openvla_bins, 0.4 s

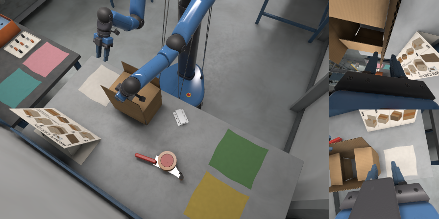R -345 -291 1149, -23 78 58, -85 -45 26, 40. L -233 -73 1089, -41 12 90, -52 78 -34, 35. Base. Camera 1239, -5 -43 -90

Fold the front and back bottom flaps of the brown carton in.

128 128 128 128 128 128 110 126 137 153 128 128 128 81 128 128 128
